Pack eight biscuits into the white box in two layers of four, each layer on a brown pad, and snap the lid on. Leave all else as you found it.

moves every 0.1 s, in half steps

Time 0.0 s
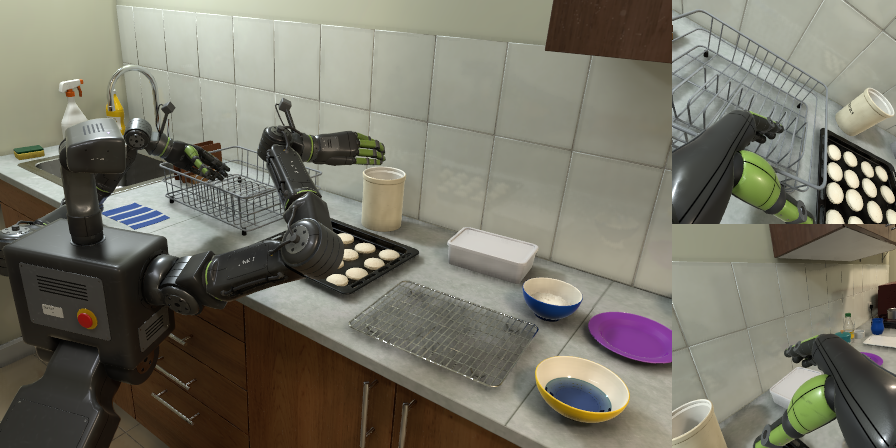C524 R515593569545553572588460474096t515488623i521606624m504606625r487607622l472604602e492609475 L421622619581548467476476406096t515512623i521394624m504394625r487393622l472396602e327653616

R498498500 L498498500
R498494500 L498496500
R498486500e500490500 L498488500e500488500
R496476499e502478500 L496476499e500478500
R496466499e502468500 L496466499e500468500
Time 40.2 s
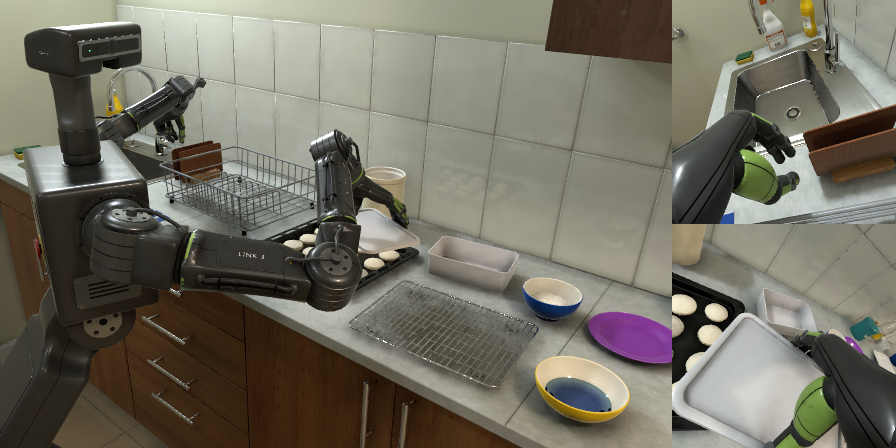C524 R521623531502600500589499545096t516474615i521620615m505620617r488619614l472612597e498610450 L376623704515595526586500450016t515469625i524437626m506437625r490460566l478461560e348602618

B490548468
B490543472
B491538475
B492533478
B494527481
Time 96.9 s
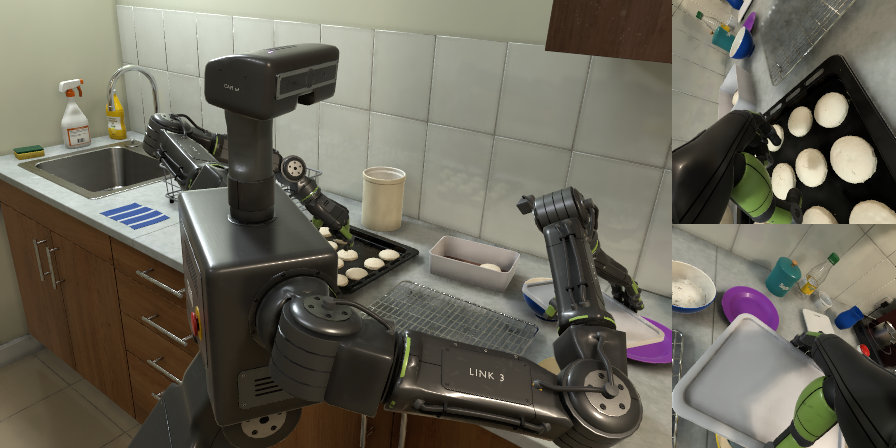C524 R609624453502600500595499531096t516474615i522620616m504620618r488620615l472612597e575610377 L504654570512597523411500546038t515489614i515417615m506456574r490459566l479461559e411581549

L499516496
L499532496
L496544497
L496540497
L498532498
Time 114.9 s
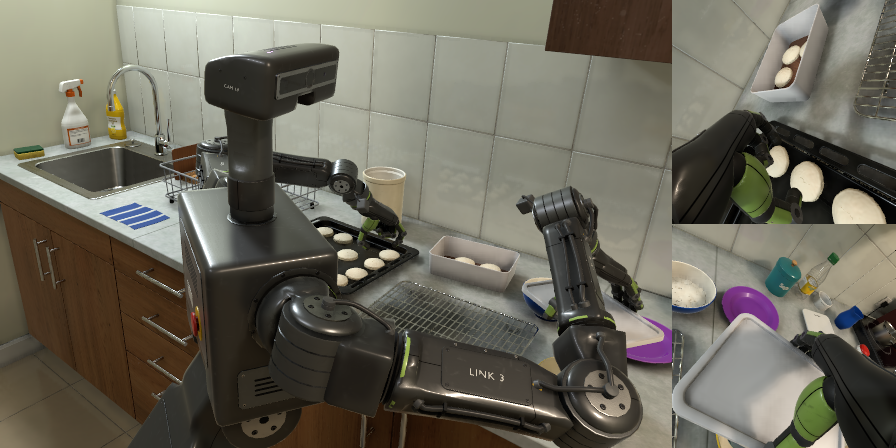C524 R609623453502600500595499531096t516474615i522620615m504620617r488620614l472612597e575610377 L532653570499599510404501472038t515489614i515417615m506456574r490460566l479461560e434597562

L477506503
hold
hold
L498506500500498500500
L498516500
L498530498500500502500
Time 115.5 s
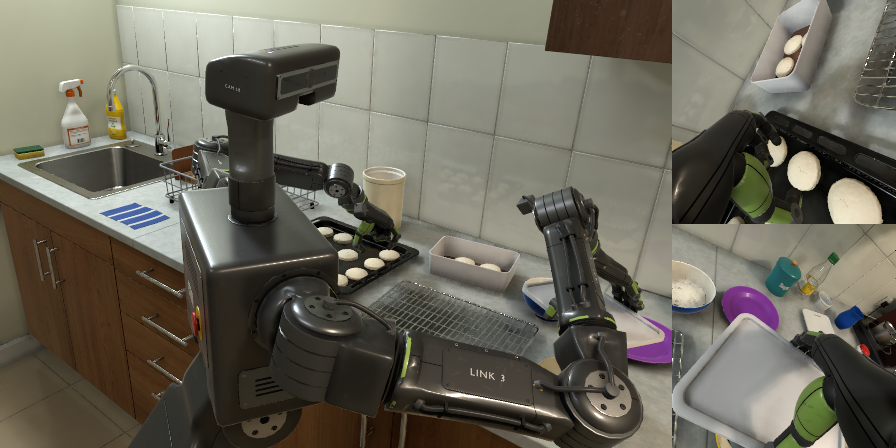C524 R609624453501600500595499531096t516474615i522620615m504620617r488620614l472612597e575610377 L531655571498599510405501469038t515489614i515417615m506456574r490460566l479461560e432597561

L498542498500500502500
L498542500
L498532500
L498524498
L498520498
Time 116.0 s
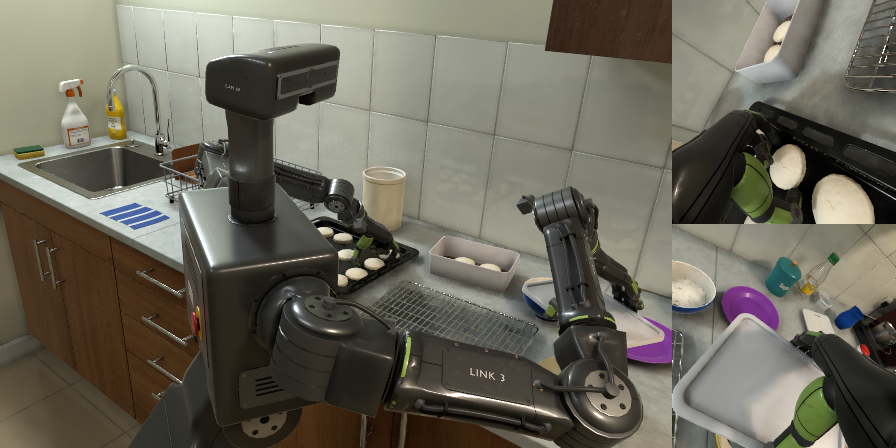C524 R609623453502600500595499531096t516474615i522620615m504620617r488620614l472612597e575610377 L531665571498599510405501469037t515489614i515418615m506456574r490460566l479461560e434598562

L497518495
Rt498503501i499490504 L496520497
L496522497499500504500t501501501
Li501499501
hold
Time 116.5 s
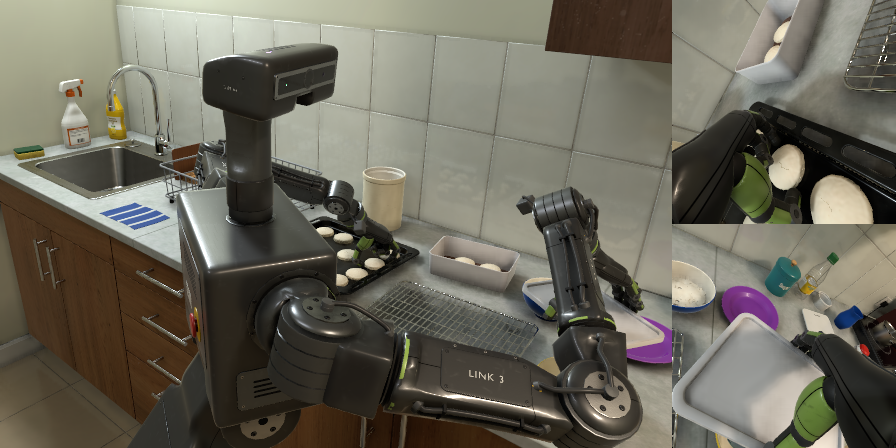C524 R609623453502600500595498531096t517474615i521620615m504620617r488620614l472612597e575610377 L531665571498599511405501469037t514489613i514417614m506456574r490460566l479461560e434599562

Lt501501502
Li501499502
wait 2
Lt502501502
Li502498502
hold
Rt496503502 Lt502495495i502504494
Lt501495493i501504493
Lt501494494i500506494
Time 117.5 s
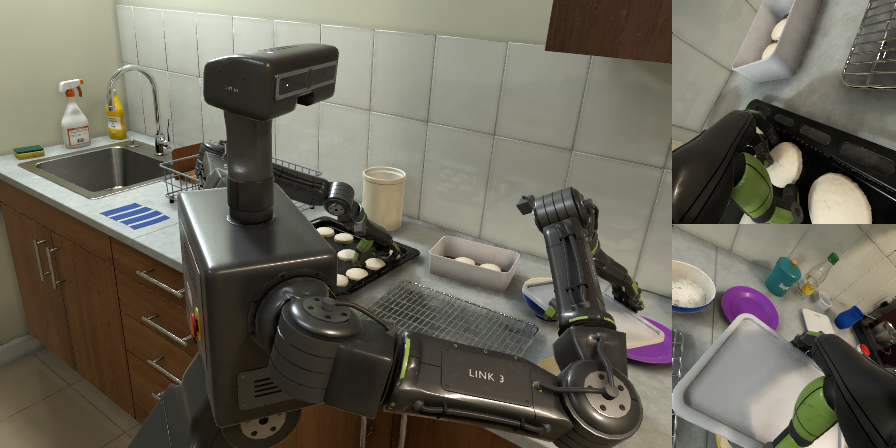C524 R609624453502600500595499531096t515473615i521619615m504620618r488619614l472612597e575610377 L531667571497599510405501469031t515485608i516421608m506456574r490460566l479461560e435599562

Lt501496498i500505499
Lt500499500i500502500
L495506497t500497500i500504500m500500498r500500499l500500498
Lt501495500i501506500m500500497r500500497l501500497
Lm500500497
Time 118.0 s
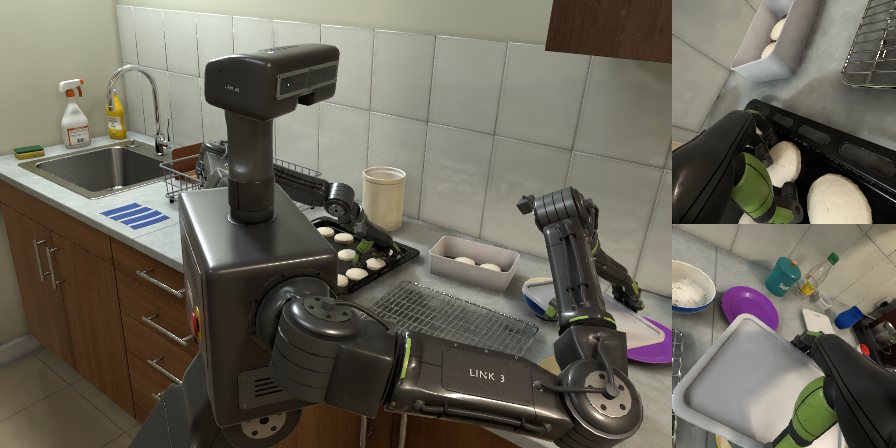C524 R609623453502600500595499531096t515473615i521619615m504620618r488619614l472612597e575610377 L531667571497599510405501469029t515483607i516422607m506456572r490460564l479461557e435599562

Lt501494499i501507500m500500497r500500497l501499497
Lm500500497r500500497
Rt499503501i500491504 L496504497
L496502497m500500497r500500497l500500498
L496500497
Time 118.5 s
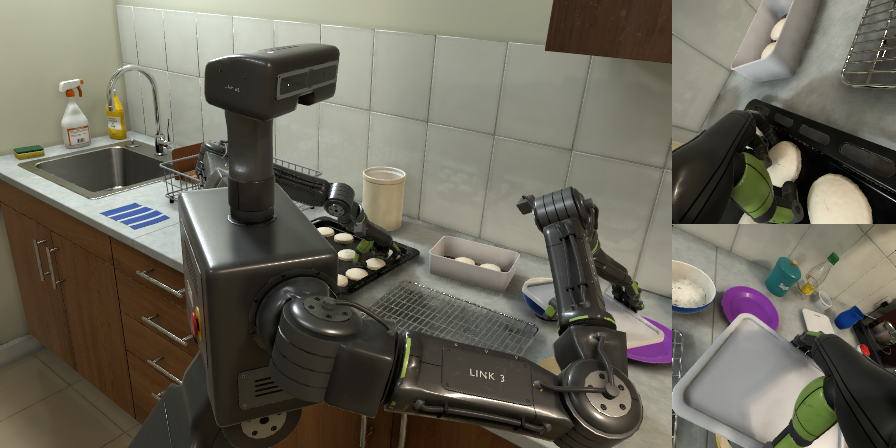C524 R609623453502600500595499531096t517473615i521619615m504620618r488619615l472612597e575610377 L531667571497599510405501469029t516483607i516422607m506456568r491460560l479460554e435599562

L496498497t500495499m500500497r500499497l500500498
L496496497
L496494497m500500497l500499498
L498492498r499499499
L498488498
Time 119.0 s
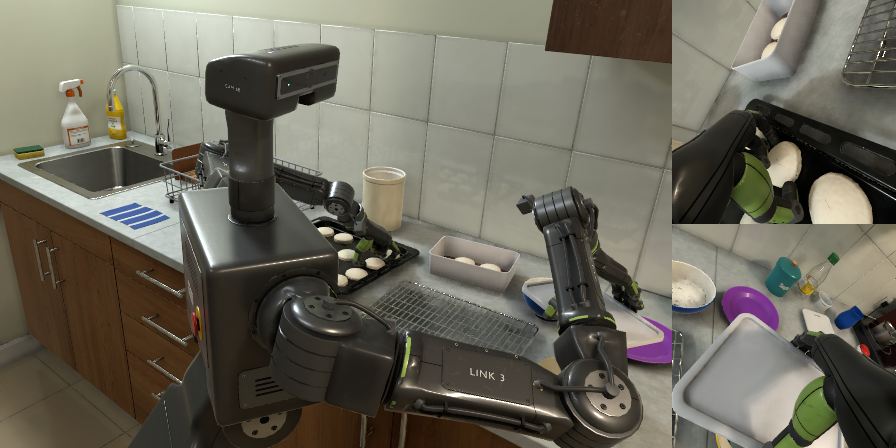C524 R609623453502600500595499531096t517474615i521619615m504620618r488619615l472612597e575610377 L530666571497599510405500469029t516483607i516422608m506456564r490459557l479459552e434599562

L500478498i501507498m500499499r499499499l500499499
L500458498
L509442496500502500500
L533434490498508500500
L558440485496516499500
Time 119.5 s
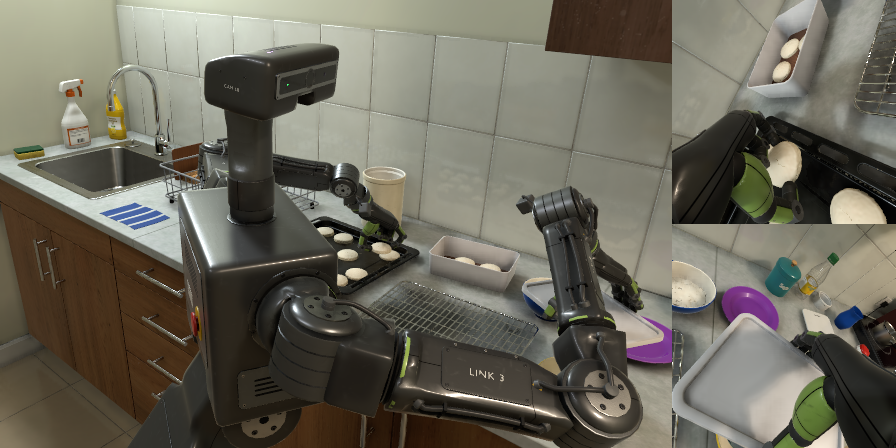C524 R609623453502600500595499531096t517474615i521619615m504620618r488619615l472612597e575610377 L533655570497599510404500472029t516483607i516422608m506455563r490458556l478458551e435598562

L581452482496524499500
L592466480498526500500e591526513
L598478479498526500500e598522508
L598486479496526499500e598518502
L597494477496526499500
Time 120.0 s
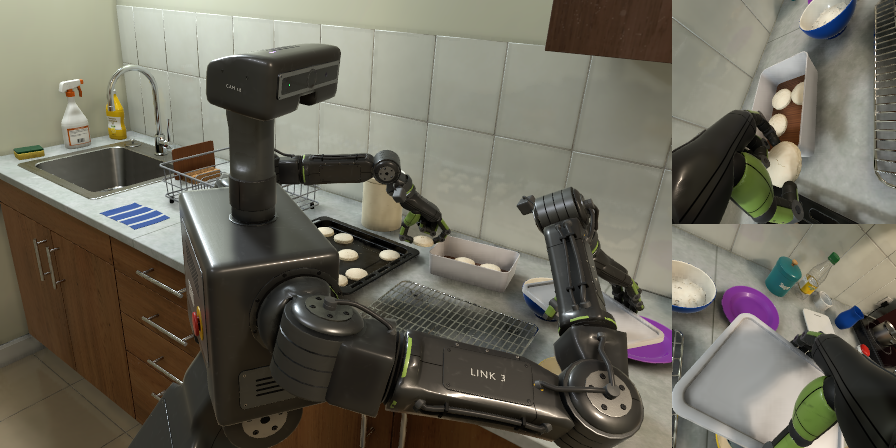C524 R609624453501600500595499531096t517474615i521619615m504620618r488619615l472612597e575610377 L561647565499600506400499498029t516483607i516422608m506455563r490458556l478458551e459605565

L599494477496526497500
L601496478498526498500
L586498481498522498500
Rt496503501i501491504r500494502 L548498487498512498500
L511496494500504498500
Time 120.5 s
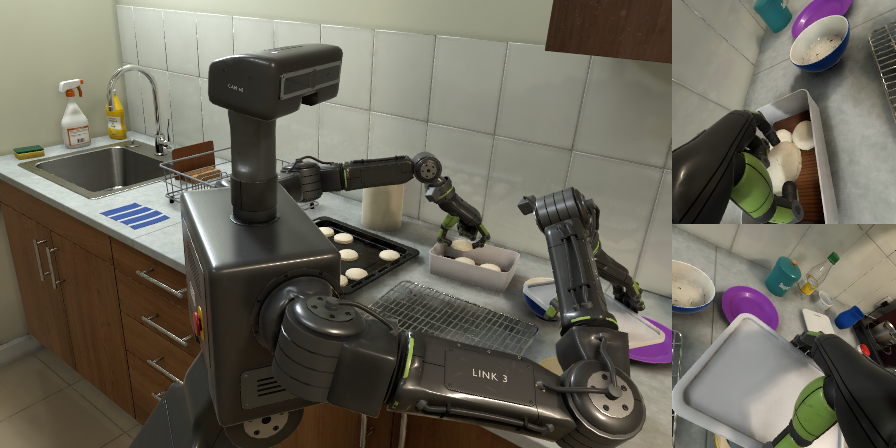C524 R610624453501600500595499531096t516474615i522619615m504620618r488619614l472612597e575610377 L582647561500600503401500516029t516483607i516422608m506455563r490458556l478458551e482608560

hold
hold
hold
hold
L500500498
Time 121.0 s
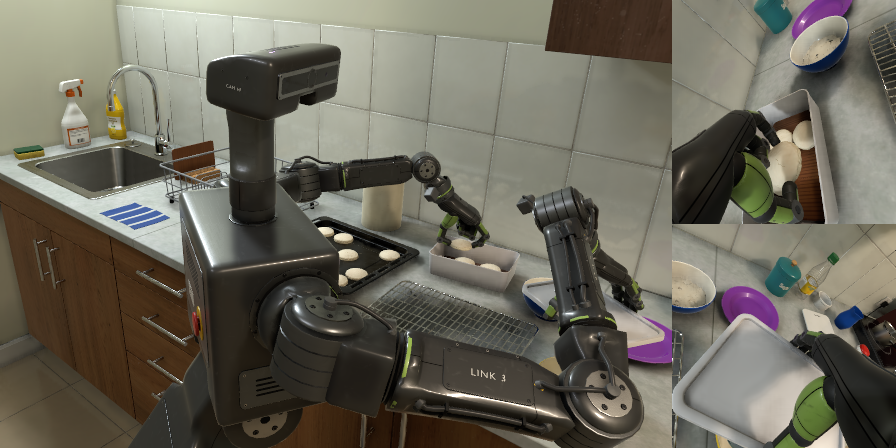C524 R609623453502600500595499531096t516474615i522619615m504620618r488619614l472612597e575610377 L581647561501600503401500516029t516483607i516422608m506455563r490458556l478458551e482608560

L500500500
hold
hold
hold
L497524495
L495552495
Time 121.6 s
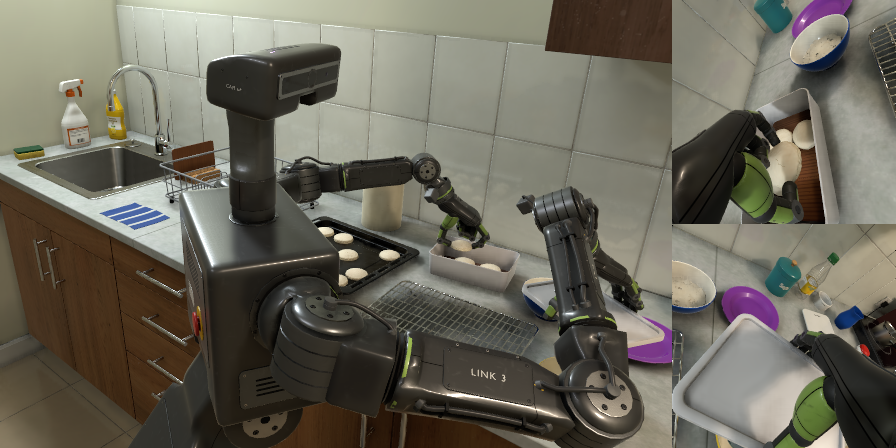C524 R609623453502600500595499531096t516474615i522619615m504620618r488619614l472612597e575610377 L581649561501600503401500516029t516483607i516422608m506455563r490458556l478458551e482609560

L495562497
L496556499
Rt498503501i499491504r500495502 L498542498
L498526498
L498514498
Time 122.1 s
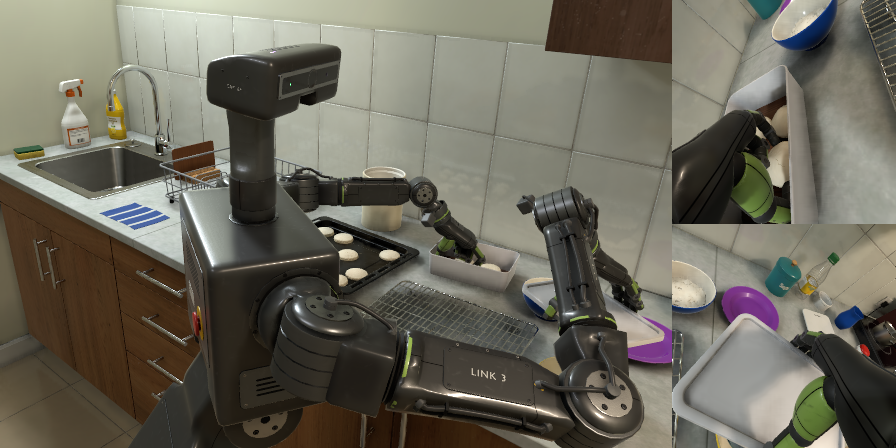C524 R609624453502600500595499531096t517474615i521619615m504620618r488619614l472612597e575610377 L581663561501600503401500516029t516483607i516422608m506455563r490458556l478458551e481615559

L498508498
hold
L498498498
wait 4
L496494497
hold
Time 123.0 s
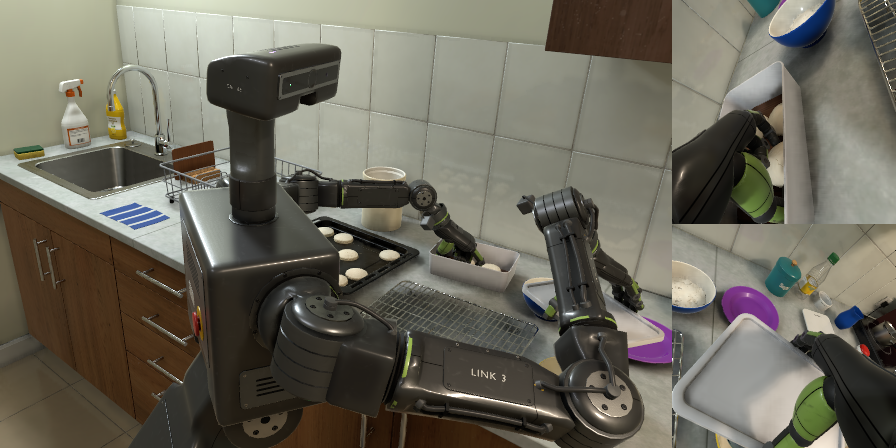C524 R609624453502600500595499531096t517474615i521619615m504620618r488619614l472612597e575610377 L581664561501600503401500516029t516483607i516422608m506455563r490458556l478458551e481615559

Le504492501
hold
hold
L499496496t499496499i501505498r500499500
L499494496t500499500i500502500
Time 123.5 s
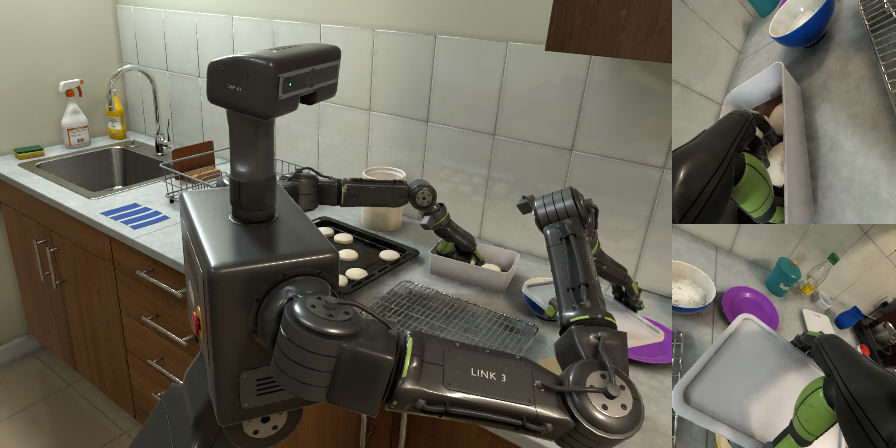C524 R609624453502600500595499531096t517474615i521619615m504620618r488619614l472612597e575610377 L581664561501600503401500516029t515483607i516422607m506455563r490458556l478458551e481614560

L498490498t500501500i500499500r500501500
Rt496503501i501491504r501495502 L498484498t500503502i499497504r500501500
L498470498t499505504i499495507
L501452496t499506506i499495508m500501505r500500503l500502504
L501430496t500503504i500498504m500500506r500501503l500501503
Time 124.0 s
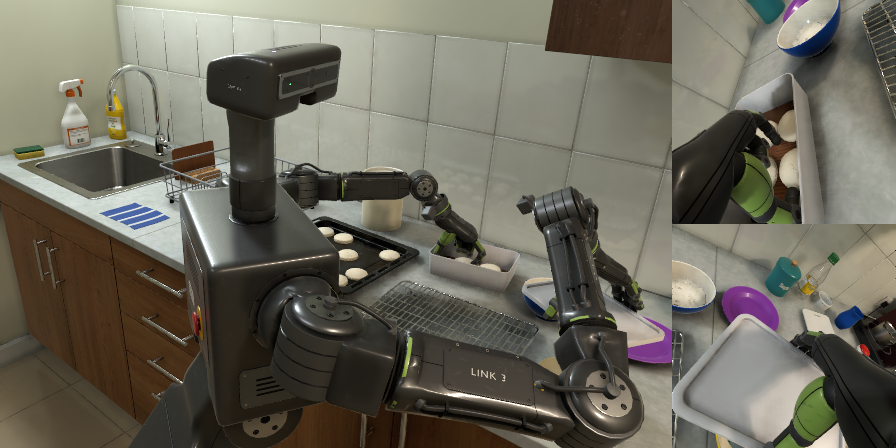C524 R609624453502600500595499531096t516474615i522619615m504620618r489619614l472612597e575610377 L581657560501600503401500516038t515489612i515416616m506456566r490459558l478459553e481612560

L498416498t500502503m500500506r500501507l501502506
L498428498t500500501i500501499m500500506l500500503
L498454498m500501505l500500503
L498478498r500500502l500500502
L498490498r500500502
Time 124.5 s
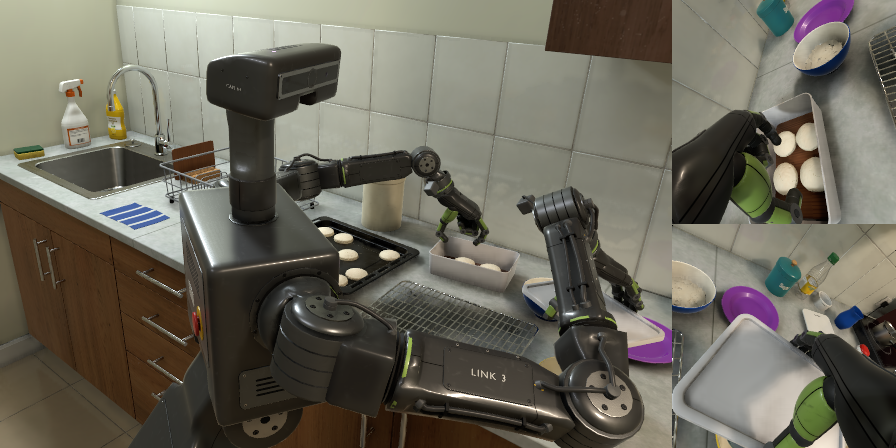C524 R609623453502600500595499531096t516474615i522619615m504620618r489619614l472612597e575610377 L581644561501600503401500516038t515490614i515417615m506456573r490460564l478460558e482607561

Lm500500501r500500502
Ll501500501
hold
Lt501502502i500497503m500500504
Lt501508507i503490508m499496522
Lt501515509i504483509m498473543l500501500
Lt499519506i507484505m500448544
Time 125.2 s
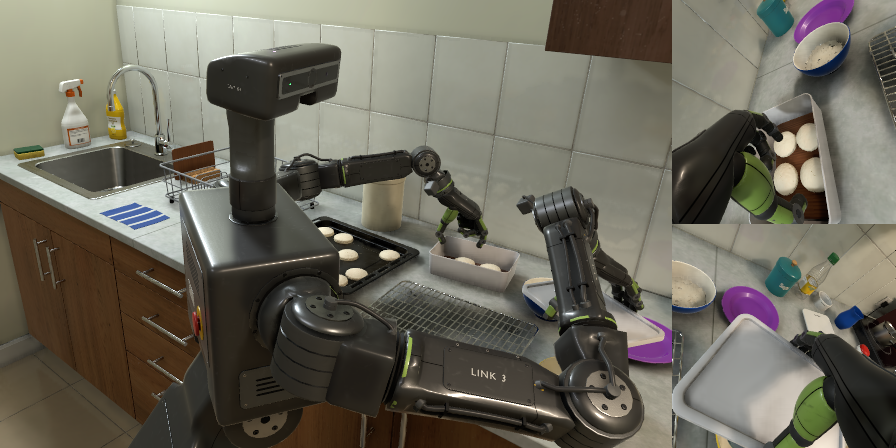C524 R609623453502600500595499531096t516474615i522619615m504620618r489619614l472612597e575610377 L581643561501600503401500516055t516498621i517405623m505451599r490460566l479460559e482607561

Lt501513502i506493502m501445526
Lt501507500i504496500m502463507l500500501
Lt500503500m501484500
hold
Lt499500500m500498500
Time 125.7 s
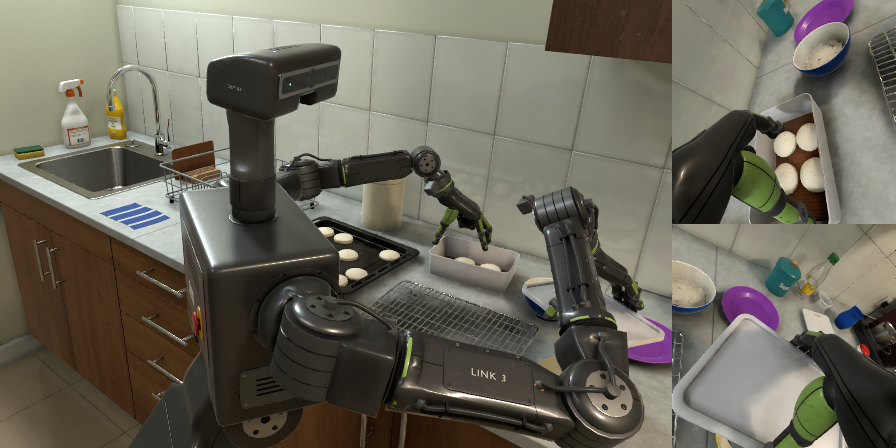C524 R609623453502600500595499531096t516474615i522619615m504620618r489619614l472612597e575610377 L581643561501600503401500516096t516512623i523394624m506394626r490460566l478461560e482607561

Lt499489502i500505501m500506500
Rt498503501i499491504r499495502 L491496504500494500500t499483502i500512501m500511500
L479492512498486498500t500485501i501513501m500511500
L463488523497474495500t500490500i501511500m500511500
L451486531497466495500t500491500i500511500m500511500
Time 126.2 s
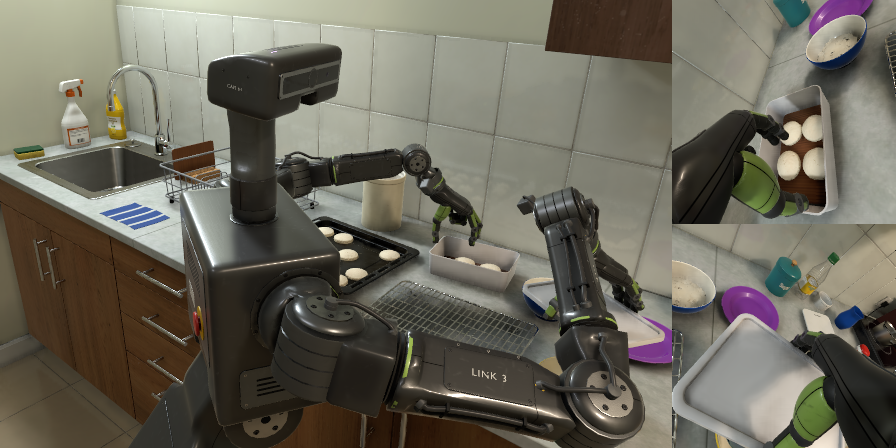C524 R609624453501600500595499531096t517474615i521620615m504620618r488619614l472612597e575610377 L577642564502600503400502506072t515495625i524409626m506407626r490460566l478461560e476607562

L446486534497464495500t500487500i500510500m500512500
L448486534495464495500i500511500m500512500
L448486534495462495500t500491500i500511500m500512500
L448486534497462495500t500491500i500512500m500512500
L446486534497462495500t500491500m500511500
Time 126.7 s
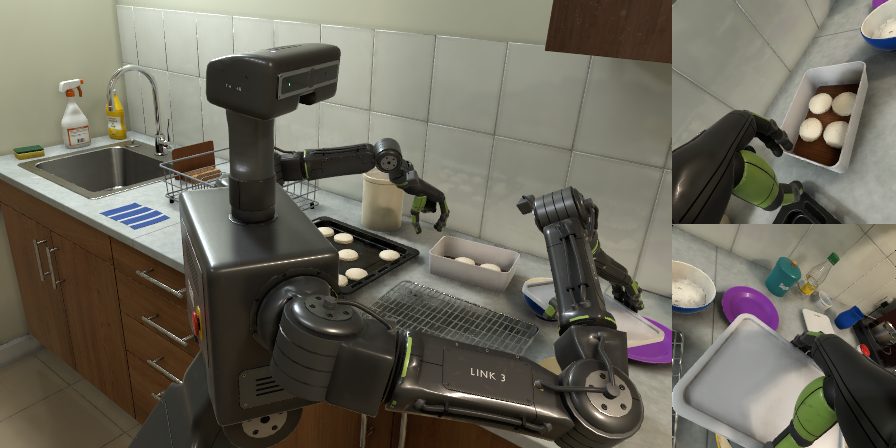C524 R609623453501600500595499531096t517474615i521620615m504620618r488619614l472612597e575610377 L561639575507600500406507467035t515478625i524429626m506428626r490460566l478461560e460604565

L446486534497462495500t500496500i500507500m500506500
L446486534495462495500t500499499i500502499m500501499
L448486534495464495500t500494498i500505499m500503499r500500499l501500499
L448486534497464495500t500499500i500501500m500501500r500501500
L448484534497462495500t500496500i500502500m500502500r500500499
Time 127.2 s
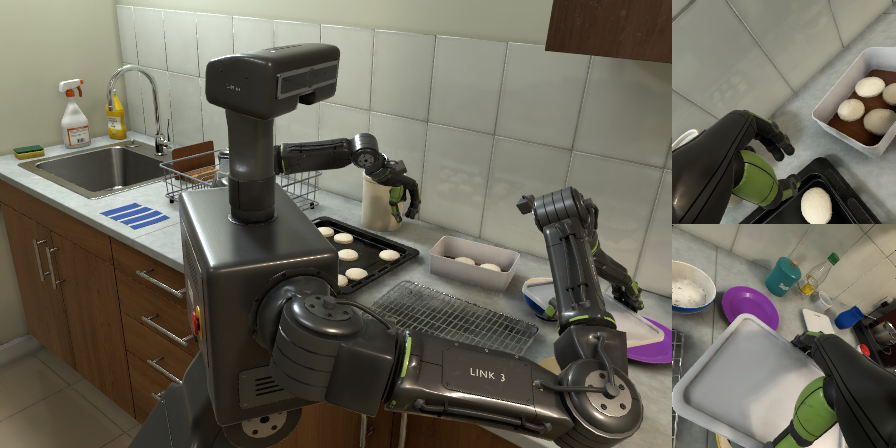C524 R609623453502600500595499531096t517474615i521620615m504620618r488619614l472612597e575610377 L547636585513599500424510436024t515473624i524434625m506433625r490460566l479461559e447601565

Rt496503501r501495502 L448484536497462495500t501493499i499504499m500503499r500500497l500500498
L448486536497462493500t500501500i500499500m501500500r500500501l500500501
L450486537497462493500t500503500m500499500l500500501
L451484539497462495500r500500502
L451484541497462495500
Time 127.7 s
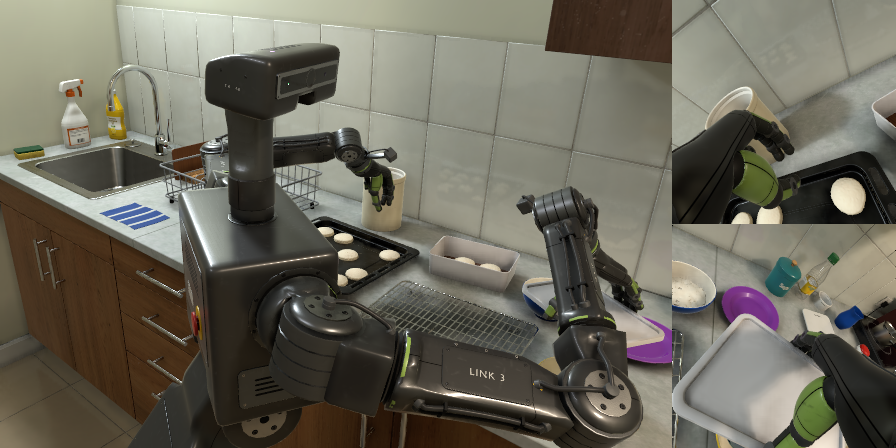C524 R609623453502600500595499531096t516474615i521620615m504620618r488619614l472612597e575610377 L534632596518598502452511413024t515473624i524434625m506434625r490460566l479461560e437597563

L452486543495464495500
L452486545495464495500
L454484546497462495500
L453484548497462495500
L455484548497462495500
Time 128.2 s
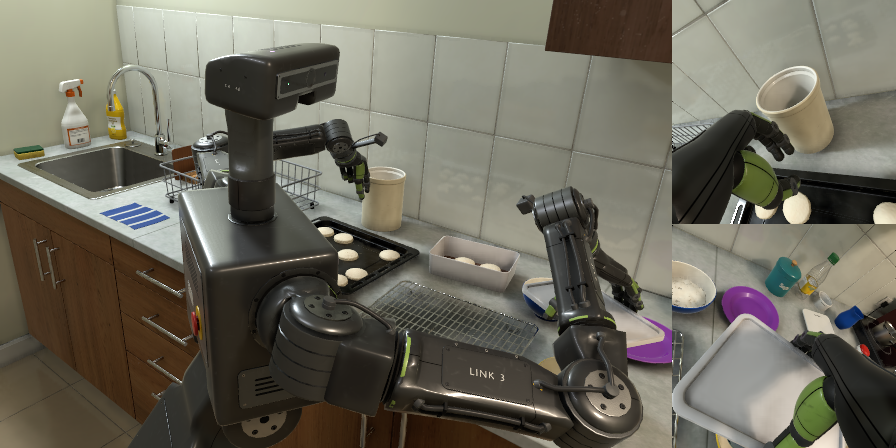C524 R609623453502600500595499531096t516474615i521620615m504620618r488619614l472612597e575610377 L521629609522597505486508401024t515473624i524433625m506433625r490460566l479461560e433595562

L457484548497462495500
L459482551497462495500
L459482551497462495500
L459484551497462493500
L459484553499462494500
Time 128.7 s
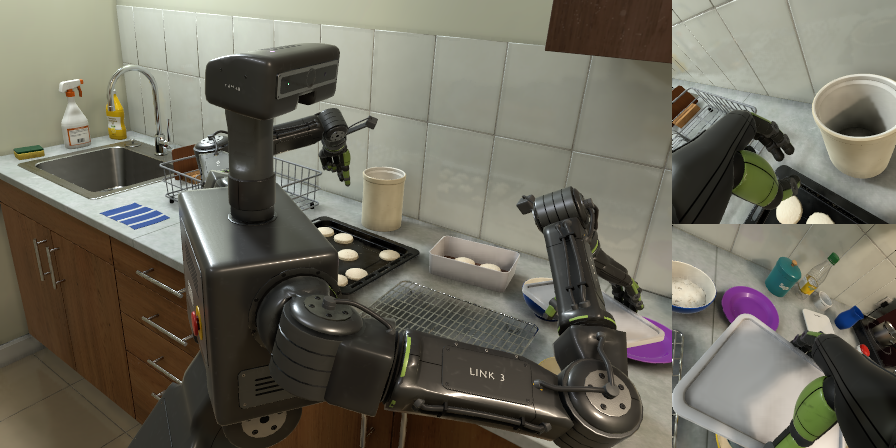C524 R609624453502600500595499531096t516474615i521620615m504620618r488619614l472612597e575610377 L510626624525596510523504403024t515473624i524433625m506433625r490460566l479461560e434596562

L457484552497462495500
L457484550497462495500
L459484551497462495500
L459482551499462496500e533502509
L459482551499462496500e537498508
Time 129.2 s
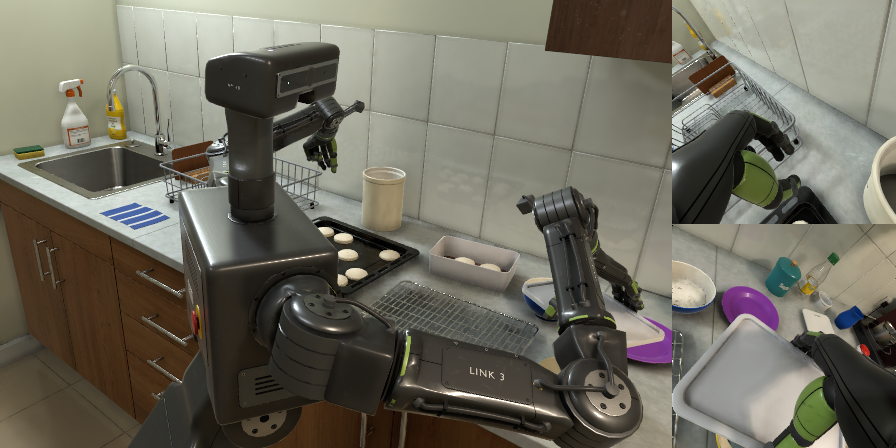C524 R609623453502600500595499531096t516474615i521620615m504620618r488619614l472612597e575610377 L499622639525596516556499417024t515473624i524433625m506433625r490460566l479461560e441597564

L459482551497464495500e543498509
L459484549497464495500
L468486536499472496500
L479490522500482498500
L488494510502490500500
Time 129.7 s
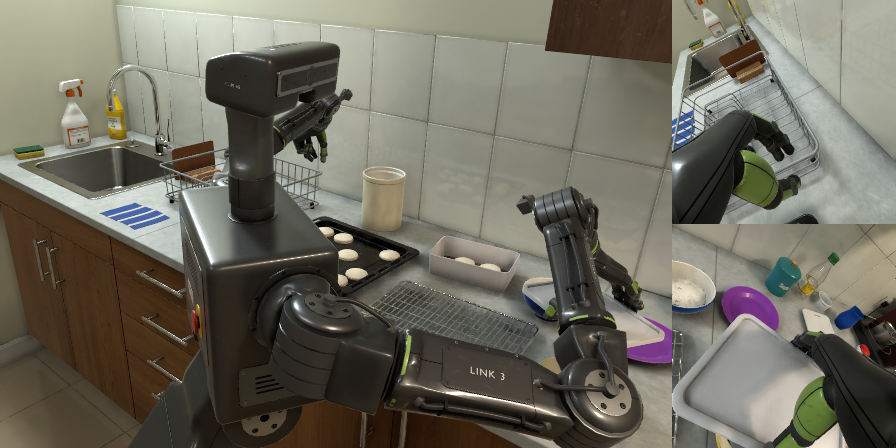C524 R609624453502600500595499531096t516474615i521620615m504620618r488619614l472612597e575610377 L491619650524595519574494433024t515473624i524433625m506433625r490460566l479461560e452596565

hold
hold
hold
hold
B498503500
B495509500
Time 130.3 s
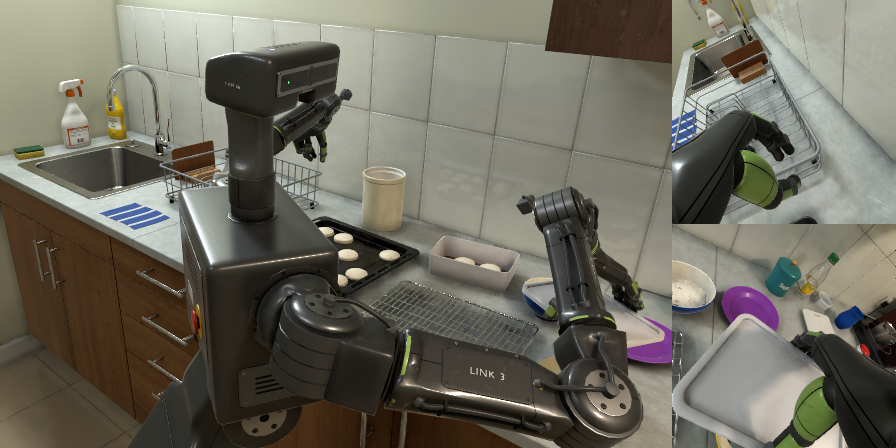C524 R609624453501600500595499531096t516474615i521620615m504620618r488619614l472612597e575610377 L491619650524595520575495434024t515473624i524433625m506433625r490460566l479461560e452596565

B491516501
L491500502498500498500 B486523501
B482529501
L494498501 B479535501
Ri501491504r500495502 B477540502
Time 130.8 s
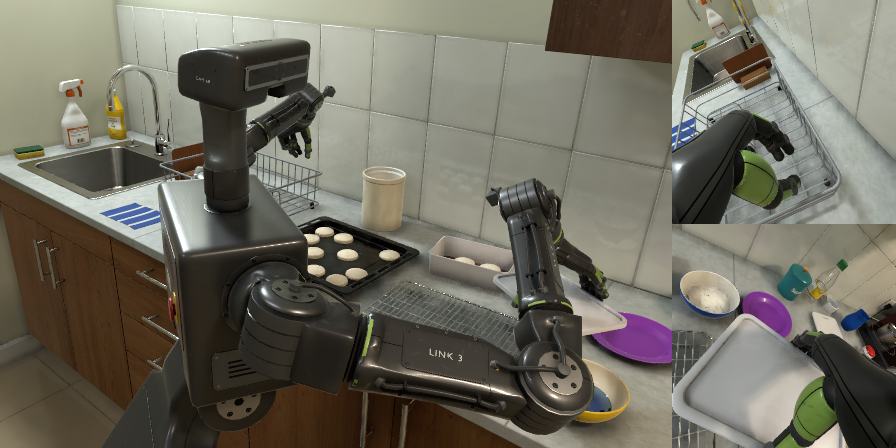C524 R598623462501600500595499532096t516474615i521620615m504620618r488619614l472612597e563609387 L479619658524595519575494434024t515473624i524433625m506433625r490460566l479461560e439596575

B474545502
B471549502
B469552502
B468555502
B466557502
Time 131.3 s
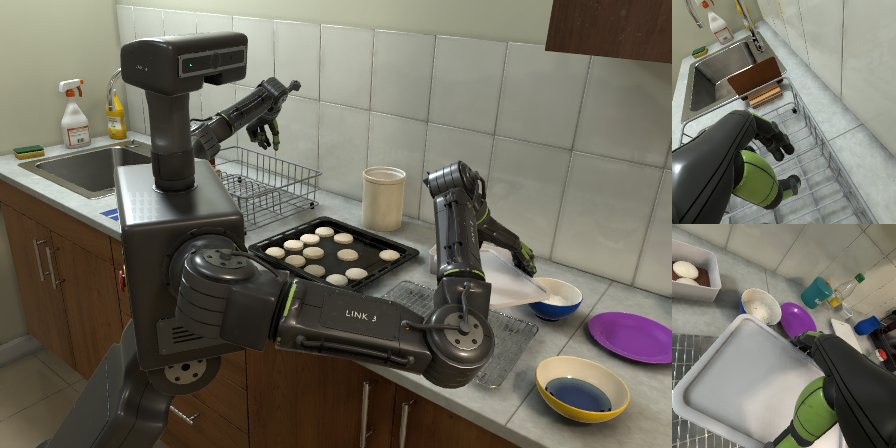C524 R572623484502600500595499532096t516474615i522620615m504620618r488620614l472612597e538609407 L451619679524595520576494435024t515473624i524433625m506433625r490460566l479461560e413596594

B465559502
B464560502
B464560502
B465559502
B466558502
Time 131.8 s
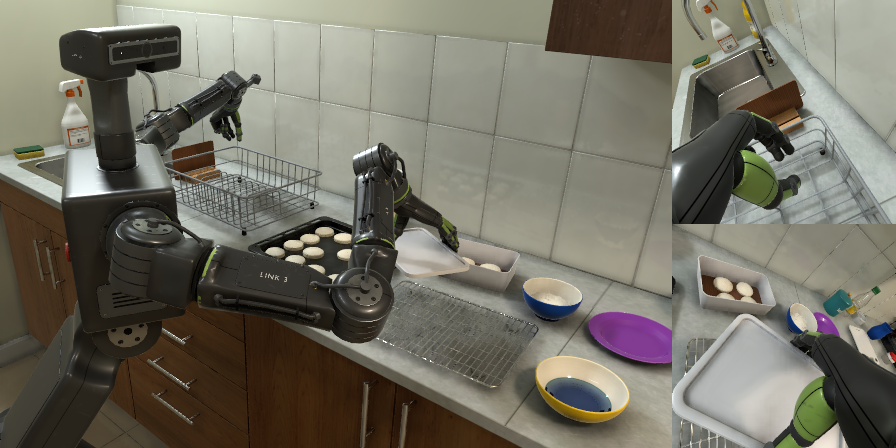C524 R541623508502600500594499533096t516474615i522620615m504620618r488620614l472612597e508609431 L419619702524595520576494435024t515473624i524433625m506433625r490460566l479461560e382596617

B467556502
B469553502
B471549502
B473545502
B476540502
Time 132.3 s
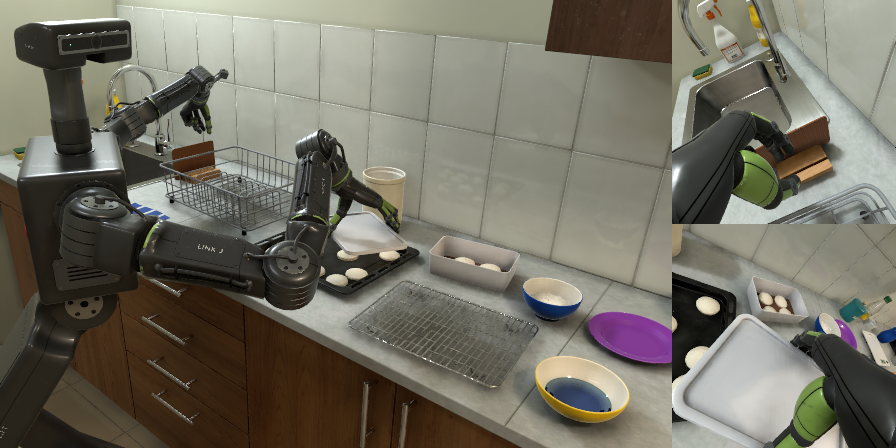C524 R515623529502600500594499534096t516474615i522620615m504620618r488620614l472612597e483610451 L391619722524595520577494436024t515473624i524433625m506433625r490460566l479461560e355596636

B479535501
B483530501
B486524501
B490517501
B494510500
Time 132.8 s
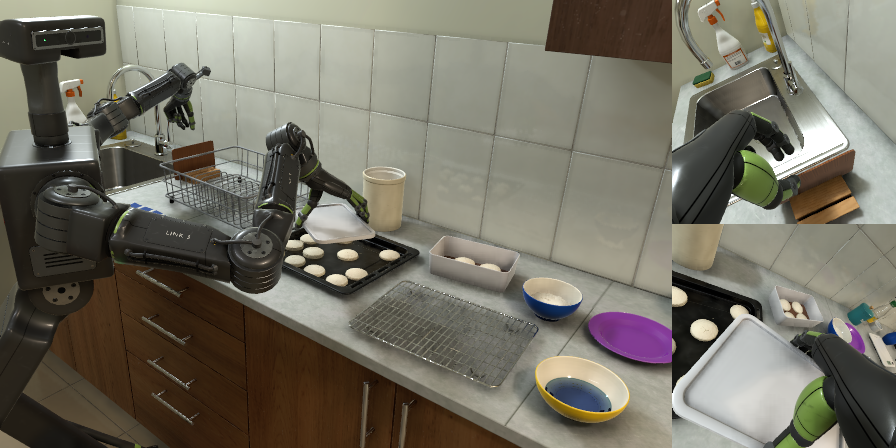C524 R501623540502600500594499534096t516474615i522620615m504620618r488620614l472612597e469610462 L376620733524595520577494436024t515473624i524433625m506433625r490460566l479461560e341596647

B498504500
hold
hold
hold
hold
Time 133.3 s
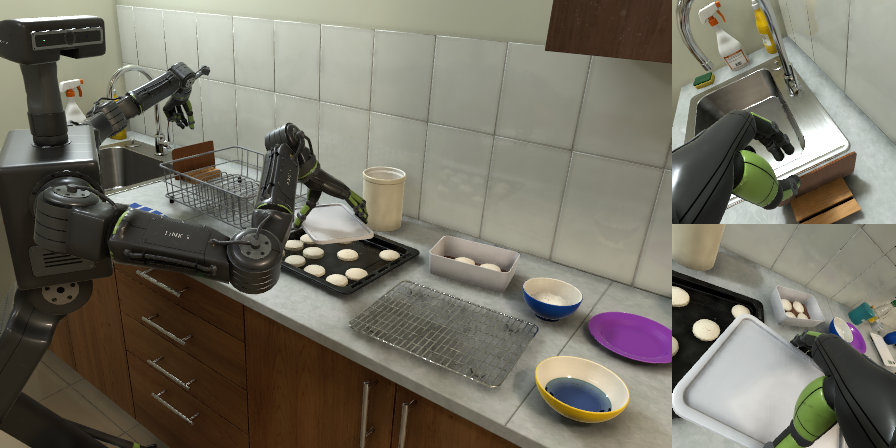C524 R500624540501600500594499534096t516474615i522620615m504620618r488620614l472612597e468610462 L376619733524595520577494436024t515473624i524433625m506433625r490460566l479461560e340596647

hold
hold
hold
hold
hold
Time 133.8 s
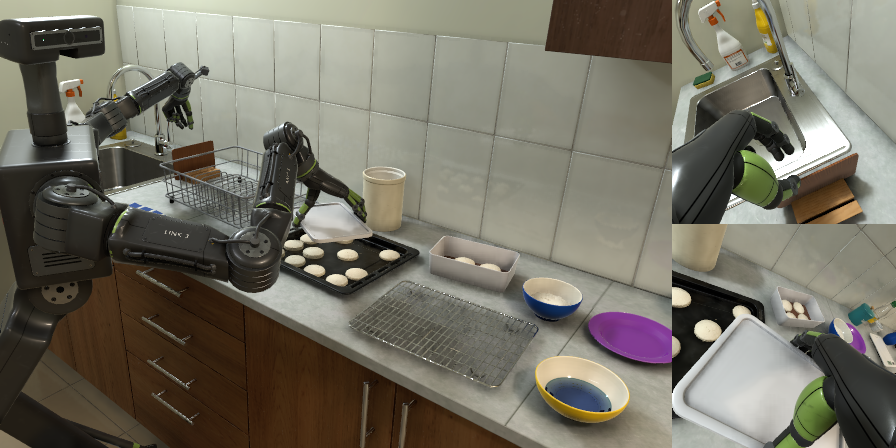C524 R500623540502600500594499534096t516474615i522620615m504620618r488620614l472612597e468610463 L375619733524595520577494436024t515473624i524433625m506433625r490460566l479461560e340596647

L500510498
L504528503
L511552508
L514568509500500498500
L511558504
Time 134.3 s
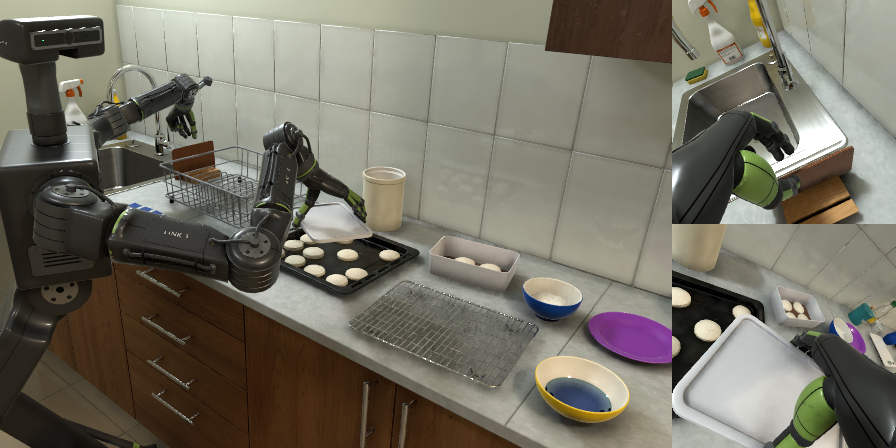C524 R500623540502600500594499534096t516474615i522620615m504620618r488620614l472612597e468610463 L378630735524595520577494436024t515473624i524433625m506433625r490460566l479461560e341599647

L504540501
L498526498
L497518495
L499512496
Rt498503501i499491504 L499508496
